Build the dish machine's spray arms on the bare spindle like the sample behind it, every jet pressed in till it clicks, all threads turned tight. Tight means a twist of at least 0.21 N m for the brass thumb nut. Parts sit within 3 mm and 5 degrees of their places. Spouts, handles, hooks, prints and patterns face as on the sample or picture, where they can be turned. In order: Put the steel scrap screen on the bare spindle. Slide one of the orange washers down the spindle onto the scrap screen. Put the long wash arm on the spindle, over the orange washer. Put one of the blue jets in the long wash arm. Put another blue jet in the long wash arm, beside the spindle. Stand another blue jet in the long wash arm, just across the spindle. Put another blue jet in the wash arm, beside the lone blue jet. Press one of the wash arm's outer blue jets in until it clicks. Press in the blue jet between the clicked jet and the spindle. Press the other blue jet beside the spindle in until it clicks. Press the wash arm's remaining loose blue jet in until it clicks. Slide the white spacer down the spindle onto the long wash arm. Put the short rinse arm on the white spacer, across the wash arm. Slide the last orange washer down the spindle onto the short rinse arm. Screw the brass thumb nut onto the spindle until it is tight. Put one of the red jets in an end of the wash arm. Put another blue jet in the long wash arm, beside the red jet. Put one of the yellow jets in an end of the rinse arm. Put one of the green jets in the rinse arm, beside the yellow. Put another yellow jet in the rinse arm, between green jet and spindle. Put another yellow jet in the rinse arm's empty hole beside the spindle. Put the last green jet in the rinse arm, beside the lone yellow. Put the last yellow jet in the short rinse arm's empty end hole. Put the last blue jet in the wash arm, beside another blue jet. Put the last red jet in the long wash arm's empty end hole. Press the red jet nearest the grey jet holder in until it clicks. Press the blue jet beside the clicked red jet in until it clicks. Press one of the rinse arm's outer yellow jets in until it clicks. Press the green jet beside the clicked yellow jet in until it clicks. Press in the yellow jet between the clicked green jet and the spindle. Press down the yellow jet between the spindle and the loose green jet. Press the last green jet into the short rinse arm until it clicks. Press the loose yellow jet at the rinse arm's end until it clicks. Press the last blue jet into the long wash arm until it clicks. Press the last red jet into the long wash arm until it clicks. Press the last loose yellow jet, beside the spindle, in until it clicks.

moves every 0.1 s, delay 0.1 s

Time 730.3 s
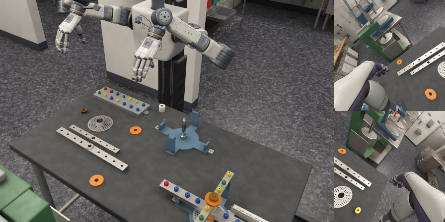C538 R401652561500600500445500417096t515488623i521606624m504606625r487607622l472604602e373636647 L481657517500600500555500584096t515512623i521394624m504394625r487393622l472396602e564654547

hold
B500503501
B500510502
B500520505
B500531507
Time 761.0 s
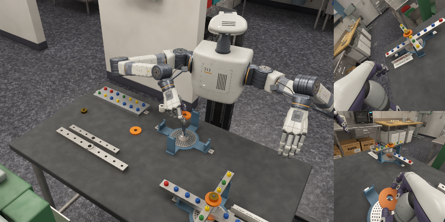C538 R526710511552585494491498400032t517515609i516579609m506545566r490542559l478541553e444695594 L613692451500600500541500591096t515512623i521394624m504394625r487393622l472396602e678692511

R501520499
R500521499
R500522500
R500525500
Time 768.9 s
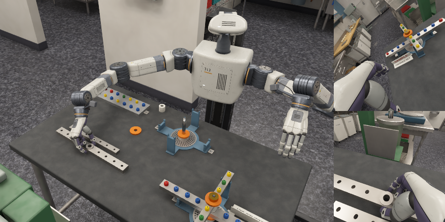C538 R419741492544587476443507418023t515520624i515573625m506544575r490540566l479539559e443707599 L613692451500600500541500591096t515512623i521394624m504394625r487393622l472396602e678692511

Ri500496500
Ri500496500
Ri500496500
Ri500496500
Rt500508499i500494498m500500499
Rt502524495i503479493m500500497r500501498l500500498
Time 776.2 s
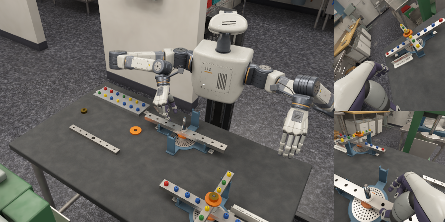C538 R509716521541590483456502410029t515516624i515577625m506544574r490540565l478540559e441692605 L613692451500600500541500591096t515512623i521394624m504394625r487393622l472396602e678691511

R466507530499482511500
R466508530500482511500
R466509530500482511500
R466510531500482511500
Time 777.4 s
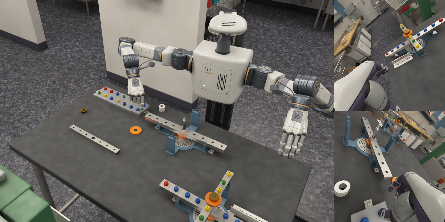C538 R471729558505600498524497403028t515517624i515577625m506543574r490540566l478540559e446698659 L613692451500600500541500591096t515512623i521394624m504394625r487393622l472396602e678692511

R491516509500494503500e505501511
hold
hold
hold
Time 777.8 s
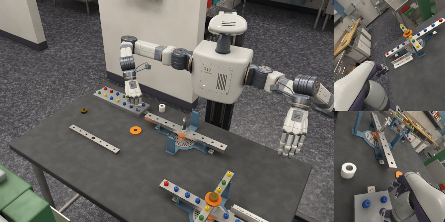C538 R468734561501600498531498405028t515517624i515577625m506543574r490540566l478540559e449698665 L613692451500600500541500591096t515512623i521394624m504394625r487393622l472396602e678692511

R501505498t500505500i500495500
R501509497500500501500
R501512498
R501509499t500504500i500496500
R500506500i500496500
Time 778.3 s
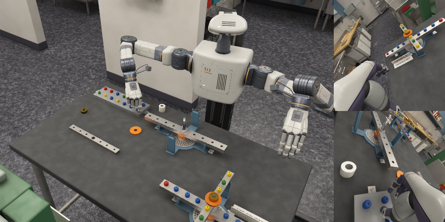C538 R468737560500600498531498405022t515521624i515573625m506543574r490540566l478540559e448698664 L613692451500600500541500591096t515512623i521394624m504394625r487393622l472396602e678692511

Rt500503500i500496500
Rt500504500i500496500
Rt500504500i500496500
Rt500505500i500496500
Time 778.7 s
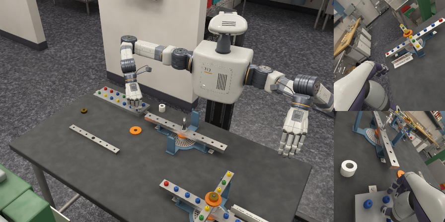C538 R468737561500600498531498405019t515522624i515569625m506543574r490540566l478540559e448698664 L613692451500600500541500591096t515512623i521394624m504394625r487393622l472396602e678692511

Rt500501500i500496500
Ri500496500
Ri500496500
Ri500495500
R500502500i500495500
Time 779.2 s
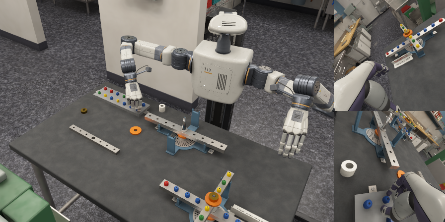C538 R468737561500600498531498405015t515523625i515563625m506543574r490540566l478540559e448698664 L613692451500600500541500591096t515512623i521394624m504394625r487393622l472396602e678692511

R500501500i500495500
R500500500i501495500
R500499500t501505499i501497499m500500499
R500496500t501509498i501494497m500500497r500501498l501500498
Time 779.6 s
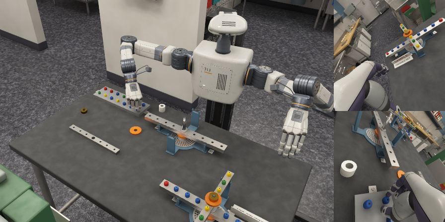C538 R468737560500600498531498405013t515522625i516559626m506543574r490540566l478540559e448698664 L613692451500600500541500591096t515512623i521394624m504394625r487393622l472396602e678692511

R500487501i501494497r500500497
R501477499t500507499i501494498m500500497r500500497l501500497
R507470494500503500500m500500497r500500497
R516468487501505500500m500500497r500500497l500500498
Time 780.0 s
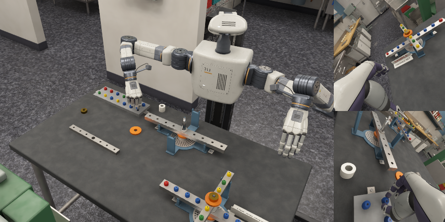C538 R468733561500600498531498405007t515527624i516556624m506544572r490540563l479540557e448698664 L613692451500600500541500591096t515512623i521394624m504394625r487393622l472396602e678692511

R528468479501509500500m500500497r500500497l500500498
R537468472500512500500i501494499m500500497r500500497l500500498
R543470468500514500500e484488438
R544472466500514500500t501506499m500500497r500501498l500501498
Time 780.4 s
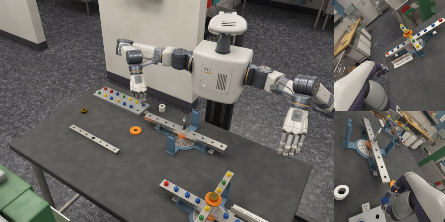C538 R477721553500600499521499402007t515528624i517556625m507544568r490540560l479540555e443697651 L613692451500600500541500591096t515512623i521394624m504394625r487393622l472396602e678692511

R545475466500515500500t501507499i501493498
R546478465500515499500
R547480464500516499500t501508499m500501499r499502499l500501499
R548482464500516500500e517469422
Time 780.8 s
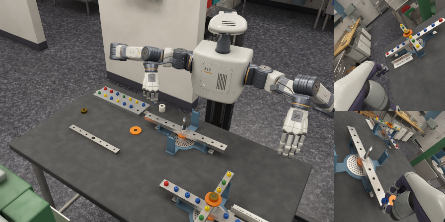C538 R493711540500600499503499400006t515528624i517555625m507544565r491541558l479541553e439690623 L613692451500600500541500591096t515512623i521394624m504394625r487393622l472396602e678692511

R548484464499516500500e526468425
R548486464499515500500e534467430
R548489464500515500500
R549492463500516500500
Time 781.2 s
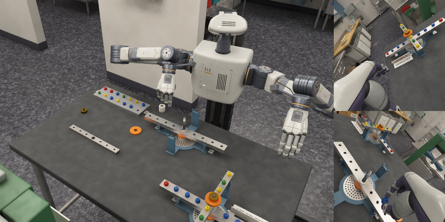C538 R510705526500600498482498402007t515528625i517555626m507545564r490542557l478541552e446679595 L613692451500600500541500591096t515512623i521394624m504394625r487393622l472396602e678692511

R550497463500516500500
R550501462499516500500
R548509464499515500500e554487453
R546518466499515500500e553494458
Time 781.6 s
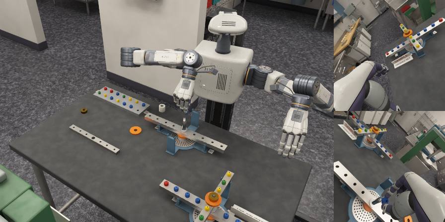C538 R528703512499600499462499407007t515528625i517555626m507545564r490542557l478541552e464670571 L613692451500600500541500591096t515512623i521394624m504394625r487393622l472396602e678692511

R539532471500513500500e544505465
R531542477500510500500e535515471
R517543486500506500500e519519481
R508536494e506517490
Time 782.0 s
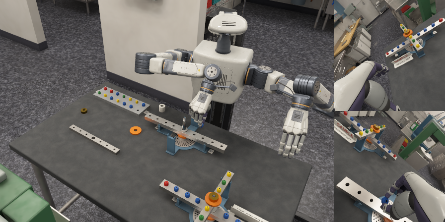C538 R544713500499600499447499415007t515528625i517555626m507545564r490542557l478541552e481671556 L613692451500600500541500591096t515512623i521394624m504394625r487393622l472396602e678692511

R502521499
hold
R500501500
hold
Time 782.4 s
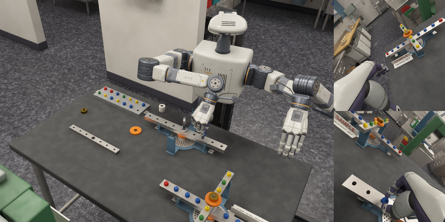C538 R546723498499600499445498416007t515528625i517555626m507545564r490542557l478541552e484675553 L612692451500600500541500591096t515512623i521394624m504394625r487393622l472396602e678692511

hold
R499500500501500499500
R499500499502500498500
R498500498504500497500
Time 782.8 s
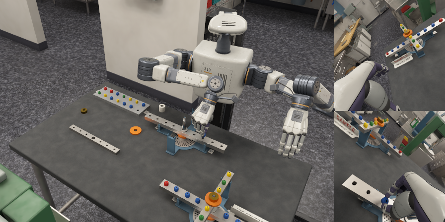C538 R546723498499600499445499416007t515528625i517555626m507545564r490542557l478541552e483675553 L613692451500600500541500591096t515512623i521394624m504394625r487393622l472396602e678692511

R498501498505500497500
R498501498506500497500
R499501498505500498500
R499500498505500498500
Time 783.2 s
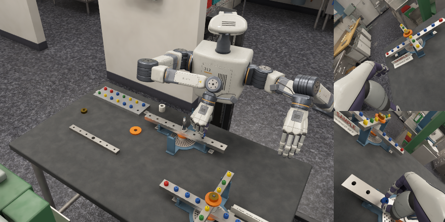C538 R545723497503600505445506417007t515528625i517555626m507545564r490542557l478541552e482677553 L613692451500600500541500591096t515512623i521394624m504394625r487393622l472396602e678692511

R499501497505500498500
R498501497506500497500
R498501498505500497500
R498501499504500498500t502508498i500493498
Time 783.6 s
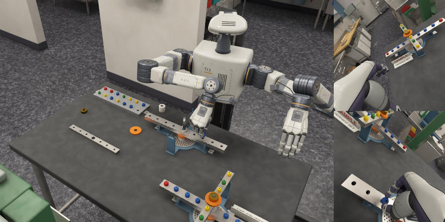C538 R545724497506599512445513417007t515528625i517555626m507545564r490542557l478541552e483678553 L613692451500600500541500591096t515512623i521394624m504394625r487393622l472396602e678692511

R499502499
R500504500
R501506500
R500507500
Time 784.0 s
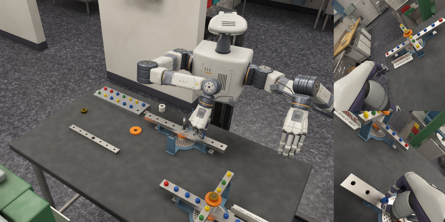C538 R544724497508598515446517418006t516529625i516556626m507545564r490542557l478541552e482679553 L613692451500600500541500591096t515512623i521394624m504394625r487393622l472396602e678692511

R500508500
R499508500
hold
Rt498509498
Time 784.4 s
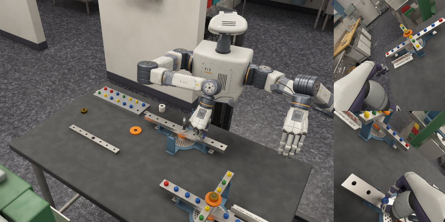C538 R545725496508599515446517418007t518527625i516555626m507545564r490542557l478541552e482680552 L613692451500600500541500591096t515512623i521394624m504394625r487393622l472396602e678692511

hold
hold
R498497500
R499488500
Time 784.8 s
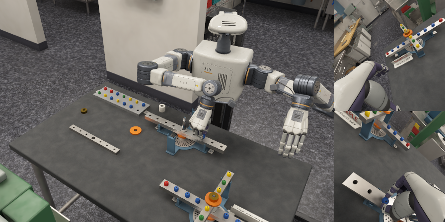C538 R544726497508599515446517418008t517527625i516555626m507545564r490542557l478541552e482680552 L613692451500600500541500591096t515512623i521394624m504394625r487393622l472396602e678692511

R500487501
R501493501t500505499i501494498
hold
hold
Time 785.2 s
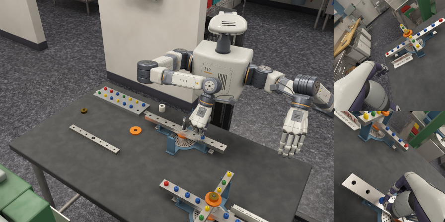C538 R544723497508599515446517418000t516535623i517549624m507545564r490542557l478541552e482679553 L613692451500600500541500591096t515512623i521394624m504394625r487393622l472396602e678692511

Rt499501502i499502502m500499510r500498509l501498508
hold
Rt500501501i500503502m500500506r500499504l500499504
R499491500t500488500i498519500m500500502r500500502l500500502
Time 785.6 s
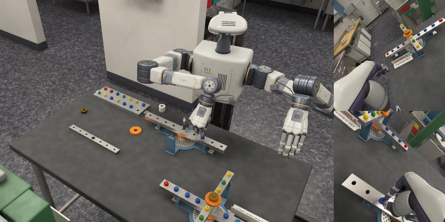C538 R544723497508599515446517418000t515536625i517550625m507543572r490540564l479539558e483678553 L613692451500600500541500591096t515512623i521394624m504394625r487393622l472396602e678692511

R498477501
R491462508499497500500e493476512
R482455519498492500500e480465525
R471459531497487500500e464470536
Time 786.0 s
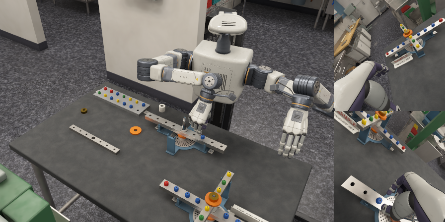C538 R543716497508599515446517417015t515525625i515567625m507543574r490540566l478539560e482675554 L613692451500600500541500591096t515512623i521394624m504394625r487393622l472396602e678692511

R463471539497484499500i500501500e453487542
R457487544497482499500
R455497545497481500500
R455504546497481500500
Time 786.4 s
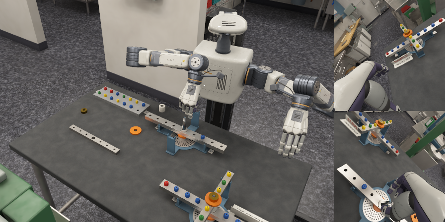C538 R531704511506599512463513408018t515523625i515569625m507543574r490540566l479539560e467668570 L613692451500600500541500591096t515512623i521394624m504394625r487393622l472396602e678692511

R456508546497482500500
R456513546497482500500
R456516545497481500500
R456519545498481500500
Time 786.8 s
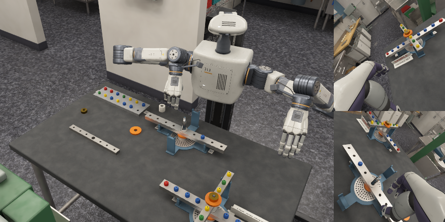C538 R515706529503600508486508401018t515523625i515570625m507543574r490540566l479539560e448678592 L613692451500600500541500591096t515512623i521394624m504394625r487393622l472396602e678692511

R456520544498482500500
R457522544497482500500
R458523543497482500500
R458525543497482500500
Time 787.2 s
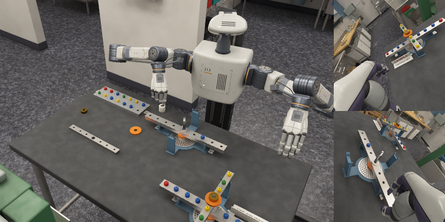C538 R499714546501600505510505401018t515523625i515570625m507543574r490540566l479539560e439691622 L613692451500600500541500591096t515512623i521394624m504394625r487393622l472396602e678692511

R458526542497483500500
R459529541497483500500
R461531540497484500500
R468532533498487500500
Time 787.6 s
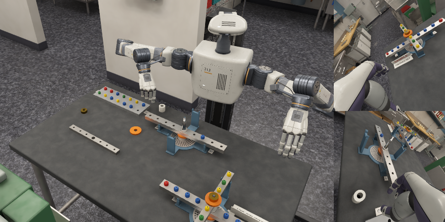C538 R484724562501600501533500405018t515523625i515570625m507543574r490540566l479539560e445698657 L613692451500600500541500591096t515512623i521394624m504394625r487393622l472396602e678692511

R479531521498491500500
R490524510
R496513503
hold
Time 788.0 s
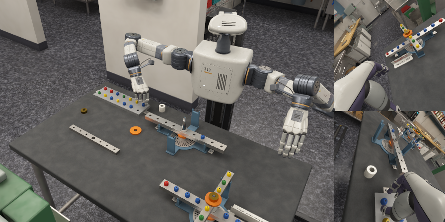C538 R475735571501600498545498411018t515523625i515570625m507543574r490540566l479539560e454697673 L613692451500600500541500591096t515512623i521394624m504394625r487393622l472396602e678692511

hold
R500500500t500502500
R501504499t500506500i500496500
R501508498t500506500
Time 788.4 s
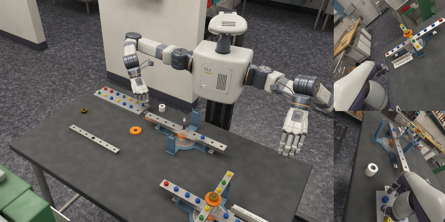C538 R475736572501600498545498411017t515524625i515570625m507543574r490540566l479539560e454697674 L613692451500600500541500591096t515512623i521394624m504394625r487393622l472396602e678692511

R501507498t500506500i500496500
Rt500505500i500495500
Rt500506499
Rt500507499i500495500
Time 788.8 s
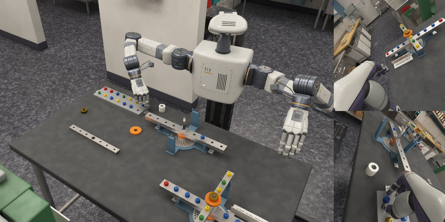C538 R475737571501600498545498411009t515529625i515564625m507543574r490540566l479539560e454697673 L613692451500600500541500591096t515512623i521394624m504394625r487393622l472396602e678692511

Rt500507499i500495500
Rt500503500i500497500
Rt501504498i501495498l500500499
Rt501509497i502491497m500500497r500500497l500500497
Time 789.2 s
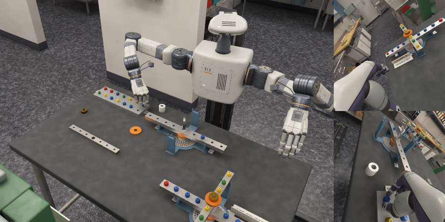C538 R475737571501600498545498411005t515532625i515562626m507543574r490540566l479539560e454697673 L613692451500600500541500591096t515512623i521394624m504394625r487393622l472396602e678692511

R500501500t501511497i502490497l501500497
R500499500t501510498i501493498m500500497r500500497
R500498500t501509498m500500497r500500497l501501498
R500492500t501508498m500500497l501501498
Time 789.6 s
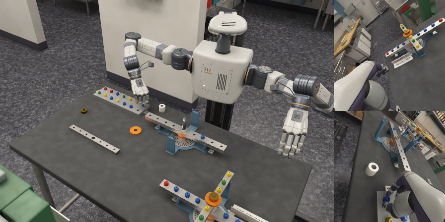C538 R475737571501600499545498411004t515533624i516561625m507544571r490540563l479539557e454697673 L613692451500600500541500591096t515512623i521394624m504394625r487393622l472396602e678692511

R500482500i501493498m500500497r500500497l500500498e497504496
R502473498t501507498m500500497r500500497l500500498
R505467494m500500497l500500498
R513465486
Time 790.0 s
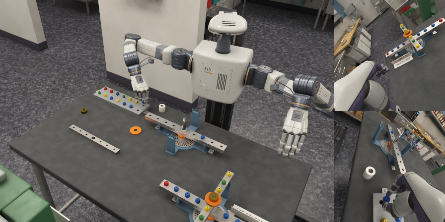C538 R476730571501600498545498411005t515532624i516561625m507544567r490540559l479540554e453698672 L613692451500600500541500591096t515512623i521394624m504394625r487393622l472396602e678692511

R522463477i500494498m500501498r500501498l500501498
R530464469
R534466465
R536470463r500502500
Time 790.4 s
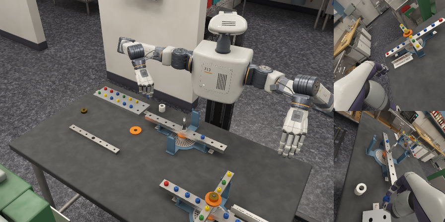C538 R484717562501600498545498411005t515533624i515561625m507545565r490541557l478541552e445697658 L613692451500600500541500591096t515512623i521394624m504394625r487393622l472396602e678692511

R537474462
R538478461e494484428
R539480459e500482428
R540482459e506480431
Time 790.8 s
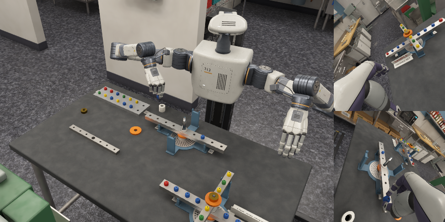C538 R497707547501600499545498411005t515533624i515561625m507545565r490543557l478541552e439693631 L613692451500600500541500591096t515512623i521394624m504394625r487393622l472396602e678692511

R540485459e511482434
R541489459e515483438
R541493458e520483440
R542497457e523485444
